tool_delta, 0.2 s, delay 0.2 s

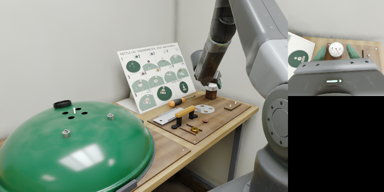R 335 336 1005, 45 67 58, 79 0 -62, 69. Camera 410, -1 36 93, 100 2 0

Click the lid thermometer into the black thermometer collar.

R500500501500500500470
